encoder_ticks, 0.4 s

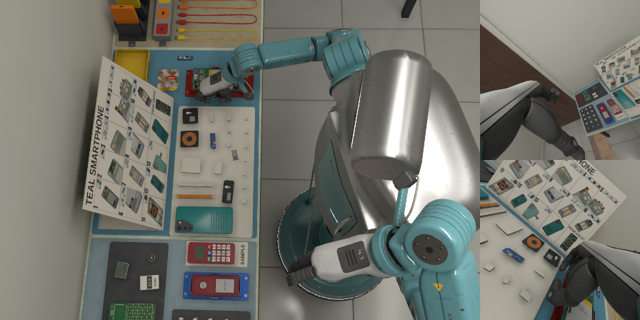R joints -20 32 20 127 31 -71 21, 352 -396 888, 1 9 -100, 97 -24 -1, 11, tips 17 28 107, 18 64 108, 6 44 74. L joints 166 42 -82 97 121 -115 64, 256 198 1483, 0 0 -100, -100 0 0, 96, tips 15 12 123, 21 -106 124, 4 -106 125. Torso joints 363. Base. Camera 387 268 2296, -4 -32 -95, -97 24 -4
1826,2413,2279,3491,2403,1242,2282,11,17,28,107,18,64,108,6,44,74,3934,2528,1111,3149,3427,735,2772,96,15,12,123,21,-106,124,4,-106,125,363,0,0,2048

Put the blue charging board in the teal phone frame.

1901,2351,2140,3481,2281,1234,2326,10,17,29,107,18,62,107,6,44,74,3934,2528,1111,3149,3427,735,2772,96,15,12,123,21,-106,124,4,-106,125,363,0,0,2048
